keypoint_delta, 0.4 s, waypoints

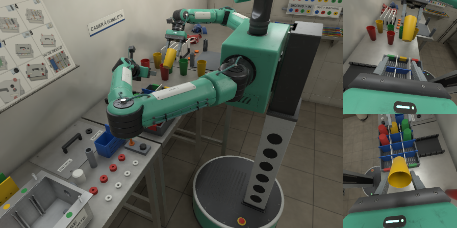R -16 538 1239, -26 78 -57, -90 1 43, 59. L -137 553 1053, 39 50 77, 90 -1 -44, 64. Base. Camera 1618, -2 61 79, 100 4 0

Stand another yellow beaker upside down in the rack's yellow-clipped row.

R493518495470444459487444450 L512510498510432523511431523 B500500500
